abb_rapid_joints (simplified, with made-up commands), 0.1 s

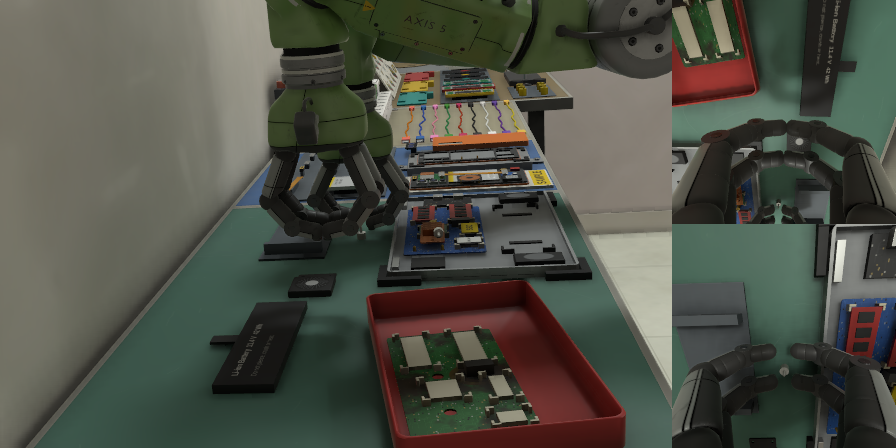R joints -29 14 35 51 134 126 -15, 518 32 12, 0 -4 -100, -100 1 0, 13, tips 19 -15 131, 18 14 131, -18 15 131, -18 -15 130. L joints 9 -1 55 57 124 142 -65, 529 266 76, 0 0 -100, 100 -2 0, 0, tips 18 9 130, 18 -5 130, -18 -6 130, -18 6 130. Torso joints 708. Base. Camera 419 1044 324, 12 -95 -29, -99 -10 -8
T_ROB_R: MoveAbsJ [-28.6,13.6,35.0,51.4,133.8,125.7,-15.3], v10, fine, tool0;
T_ROB_R: g_MoveTo 13.1;
T_ROB_R: Set_thumb [18.6,-14.7,130.8];
T_ROB_R: Set_index [18.4,14.4,131.0];
T_ROB_R: Set_middle [-18.4,15.0,130.5];
T_ROB_R: Set_ring [-18.4,-14.6,130.4];
T_ROB_L: MoveAbsJ [8.6,-1.4,55.2,56.6,124.2,142.5,-65.5], v10, fine, tool0;
T_ROB_L: g_MoveTo 0.0;
T_ROB_L: Set_thumb [18.4,8.5,130.1];
T_ROB_L: Set_index [18.4,-4.5,130.2];
T_ROB_L: Set_middle [-18.4,-6.5,129.7];
T_ROB_L: Set_ring [-18.4,6.5,130.0];
Set_torso [708.4];
Set_base [0.0,0.0,0.0];

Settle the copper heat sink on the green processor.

T_ROB_R: MoveAbsJ [-28.4,14.7,34.5,50.6,134.0,125.4,-15.3], v50, fine, tool0;
T_ROB_R: g_MoveTo 14.0;
T_ROB_R: Set_thumb [18.6,-15.4,130.8];
T_ROB_R: Set_index [18.4,14.6,131.1];
T_ROB_R: Set_middle [-18.4,15.0,130.6];
T_ROB_R: Set_ring [-18.4,-14.5,130.5];
T_ROB_L: MoveAbsJ [8.6,-1.3,55.1,56.6,124.2,142.4,-65.4], v10, fine, tool0;
T_ROB_L: g_MoveTo 0.3;
T_ROB_L: Set_thumb [18.4,6.7,129.7];
T_ROB_L: Set_index [18.4,-1.8,128.8];
T_ROB_L: Set_middle [-18.4,-4.8,128.6];
T_ROB_L: Set_ring [-18.4,3.9,128.9];
Set_base [0.1,-0.1,0.0];
